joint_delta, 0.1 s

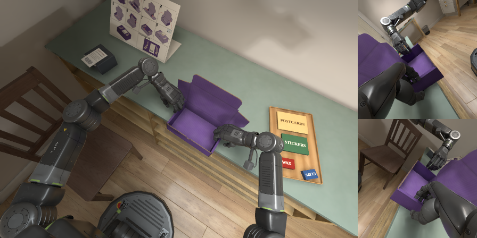R joints 95 30 -74 57 117 -78 -64, 624 -136 871, 1 10 -99, 3 99 10, 30, tips 15 24 124, 21 69 125, 4 69 125, -12 69 121, -27 72 109. L joints 96 25 -72 46 118 -85 -73, 635 138 884, -1 -13 -99, 5 99 -13, 30, tips 15 -24 124, 21 -69 126, 4 -70 126, -13 -70 122, -27 -72 109. Torso joints 172. Base. Camera 319 -62 1602, 37 18 -91, 54 -84 5

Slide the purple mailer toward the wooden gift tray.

R501502500503500500502501t500500500i500500500m500500501r500500500l500500500 L502505496522489507521503t500500500i500496500m500498501r500500500l500500500 B500500500
